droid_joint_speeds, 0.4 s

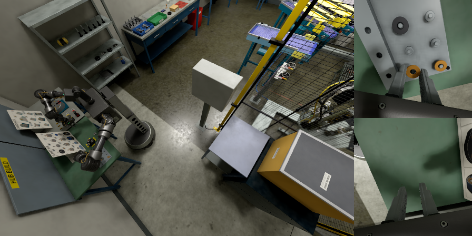R joints 111 39 -118 125 -69 5 79, 435 -269 977, 0 0 -100, 100 6 0, 24. L joints 103 44 -121 122 -67 -3 48, 433 307 917, 0 0 -100, -90 44 0, 25. Torso joints 761. Base. Camera -130 1108 2245, -25 -35 -90, -69 71 -9

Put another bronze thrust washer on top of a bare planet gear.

[0.01, -0.01, 0.01, 0.02, 0.00, 0.00, 0.02, 0.78, 0.01, -0.59, 0.16, -0.08, 0.00, 0.13, 0.53, 0.88, -0.002, 0.000, 0.000, 0.000]
